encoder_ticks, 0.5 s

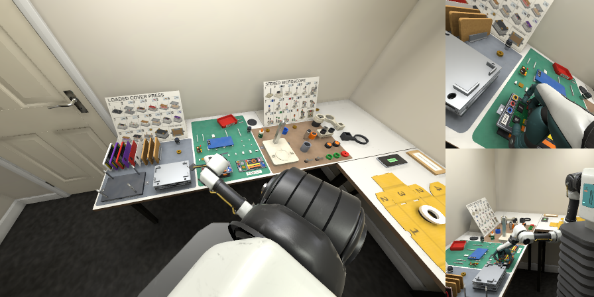R joints -8 12 107 -6 -65 42, 407 -326 811, 6 11 -99, 84 -55 -1, 29, tips 16 16 107, 16 76 107, 6 45 63, -10 42 56, -22 42 51. Torso joints 405. Base. Head -47 49. Camera 49 -61 1505, 45 -48 -76, -73 -69 1
1959,2190,3260,1983,1308,2527,29,16,16,107,16,76,107,6,45,63,-10,42,56,-22,42,51,405,0,0,2048,1519,2602

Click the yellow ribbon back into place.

1958,2195,3276,1987,1295,2528,29,16,17,106,16,77,107,6,44,71,-10,41,63,-22,41,56,405,0,0,2048,1519,2602
